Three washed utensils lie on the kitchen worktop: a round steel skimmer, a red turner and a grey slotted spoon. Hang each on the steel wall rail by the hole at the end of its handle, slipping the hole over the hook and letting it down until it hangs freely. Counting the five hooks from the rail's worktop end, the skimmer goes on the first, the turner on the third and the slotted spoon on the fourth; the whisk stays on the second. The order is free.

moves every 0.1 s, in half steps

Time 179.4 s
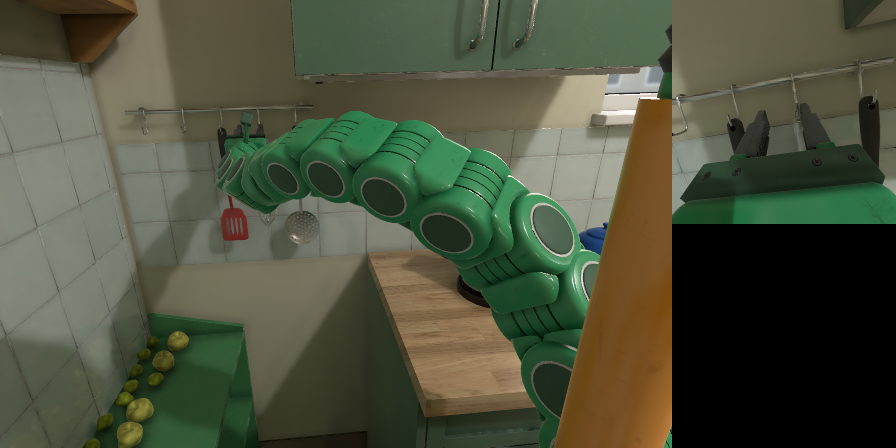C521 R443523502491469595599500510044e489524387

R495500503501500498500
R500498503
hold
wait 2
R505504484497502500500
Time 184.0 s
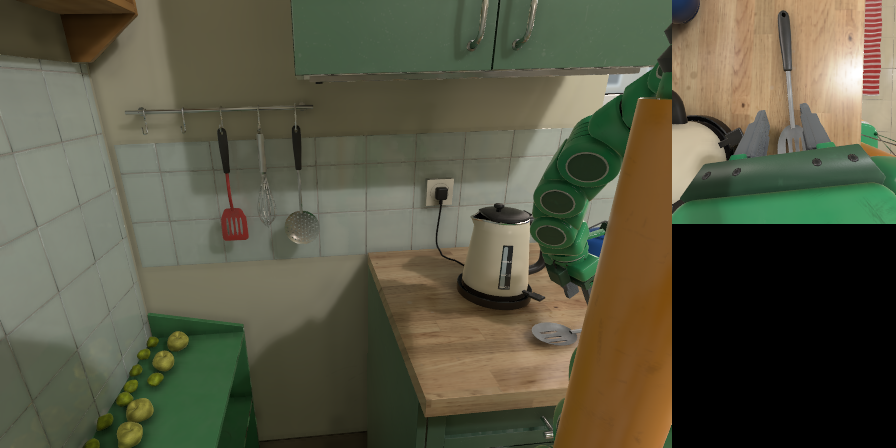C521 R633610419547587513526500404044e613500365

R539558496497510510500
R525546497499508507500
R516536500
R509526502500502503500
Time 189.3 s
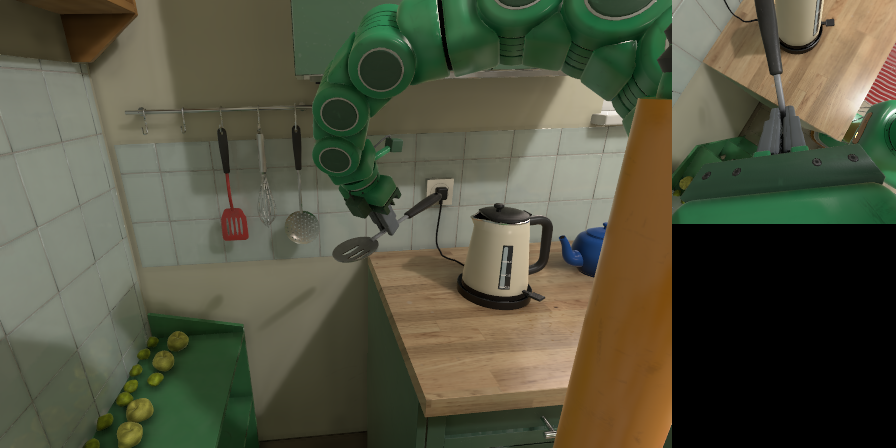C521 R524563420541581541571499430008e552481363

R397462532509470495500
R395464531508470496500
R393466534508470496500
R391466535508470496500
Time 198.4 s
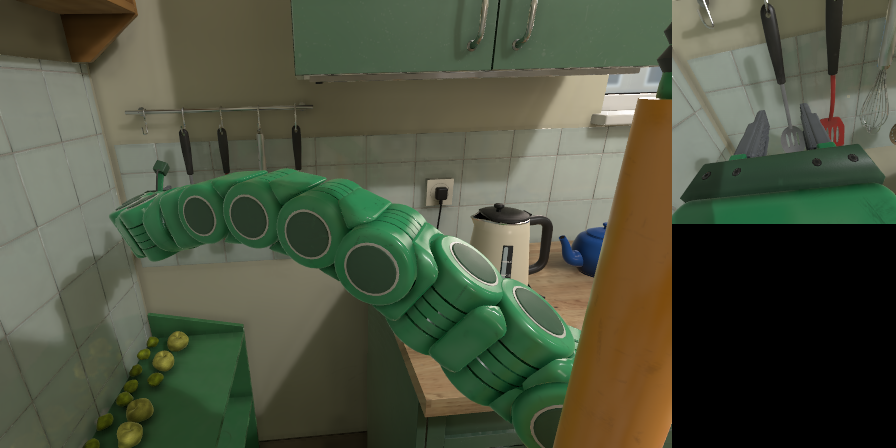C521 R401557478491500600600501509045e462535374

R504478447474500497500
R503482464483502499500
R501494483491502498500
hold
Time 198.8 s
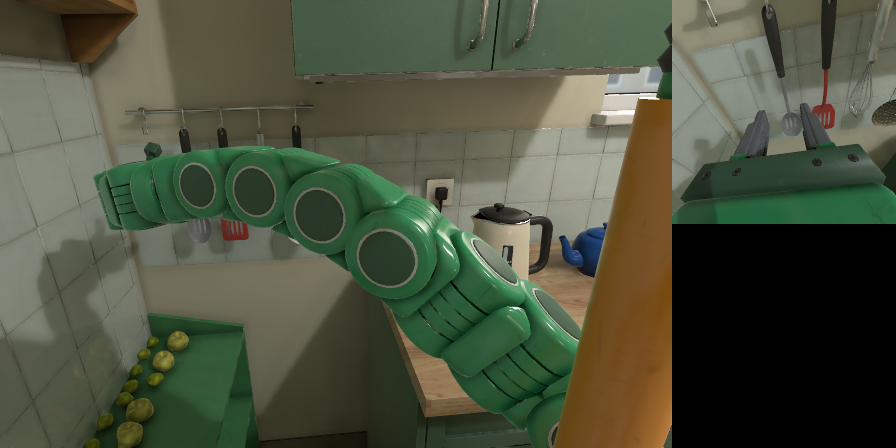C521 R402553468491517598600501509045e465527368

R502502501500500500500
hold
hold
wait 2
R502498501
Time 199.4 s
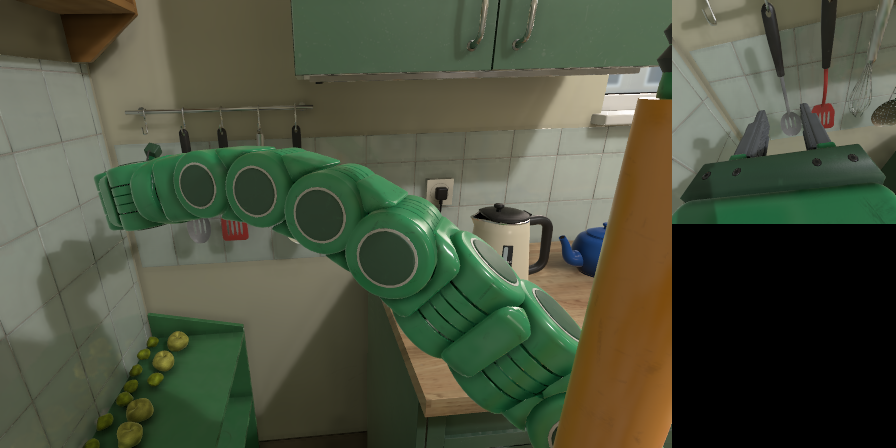C521 R402553468491517598600501509045e465527368

hold
hold
hold
hold
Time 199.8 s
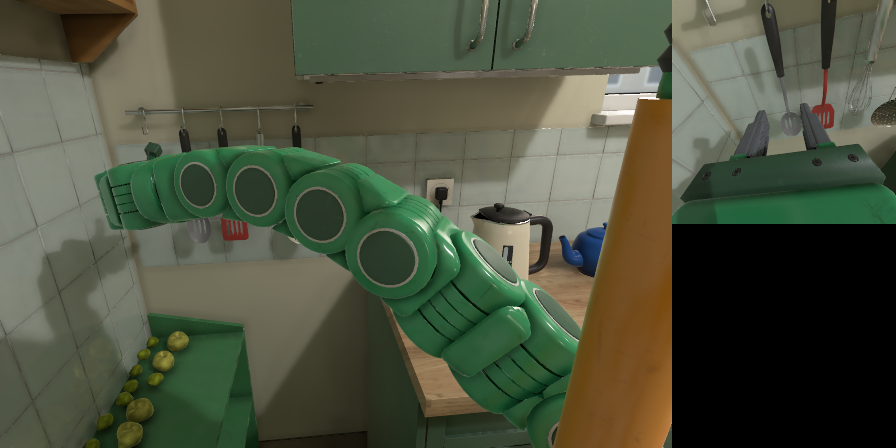C521 R402553469491517598600501509045e465527369

hold
hold
hold
hold
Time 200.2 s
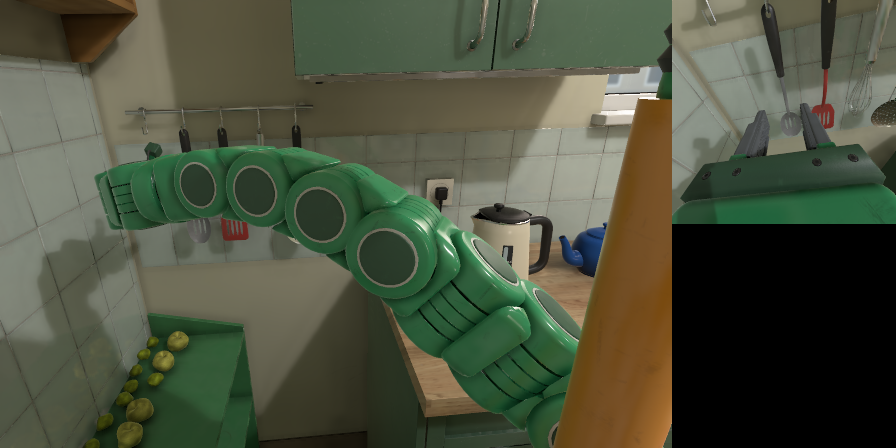C521 R402553469491517598600501509045e465527369

done
